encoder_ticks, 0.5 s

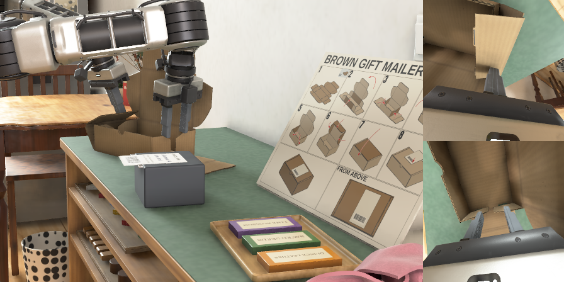R joints 101 38 -105 93 -77 71 -42, 487 -136 74, 5 19 -98, 100 7 7, 46. L joints 112 31 -116 104 -93 61 -103, 497 96 91, 35 -8 -94, -3 100 -9, 0. Torso joints 322. Base. Camera -436 -1244 340, 67 71 -20, 73 -68 1
3200,2484,850,3112,1167,2855,1569,46,3322,2396,732,3230,988,2746,872,0,322,0,0,2048

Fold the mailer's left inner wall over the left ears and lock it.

3185,2478,842,3100,1165,2850,1562,47,3328,2259,724,3150,1013,2817,927,62,322,0,0,2048
